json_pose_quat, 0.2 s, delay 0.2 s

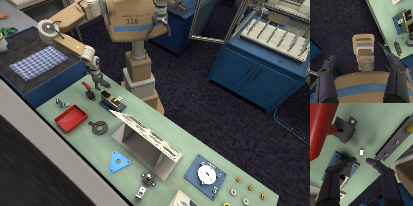R 253 -369 79, 0 0 -100, -88 48 0, 23, tips 0 -20 146, 0 19 146. L 281 38 416, 0 0 -100, 0 -100 0, 126, tips 0 75 146, 0 -74 147. Base. Camera 1091 -347 1004, -51 26 -82, 37 93 6
{"right": {"position": [0.253, -0.369, 0.079], "rotation": [0.001, 0.510, -0.860, 0.000], "gripper": 0.023, "thumb": [0.000, -0.020, 0.146], "index": [0.000, 0.019, 0.146]}, "left": {"position": [0.281, 0.038, 0.416], "rotation": [0.001, -1.000, 0.000, 0.001], "gripper": 0.126, "thumb": [0.000, 0.075, 0.146], "index": [0.000, -0.074, 0.147]}, "base": [0.000, 0.000, 0.000]}

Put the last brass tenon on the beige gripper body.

{"right": {"position": [0.252, -0.369, 0.066], "rotation": [0.000, 0.508, -0.861, -0.001]}, "left": {"position": [0.281, 0.039, 0.416]}}
